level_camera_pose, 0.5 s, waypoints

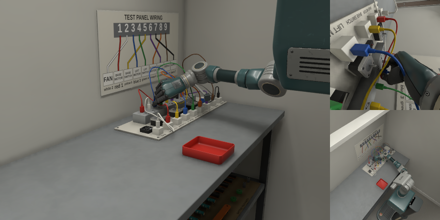R -30 337 1261, -66 65 38, -57 -11 -81, 1, tips 11 38 123, 16 62 126, 7 45 63, -10 43 56, -22 41 51. Base. Camera 399, 0 28 96, 100 -1 0
R493584565434565538443489419001t500500500i500500500m500500500r500500500l500500500 B500500500

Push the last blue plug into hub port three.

R493587565432561541443491418000t506518494i504479492l501499500
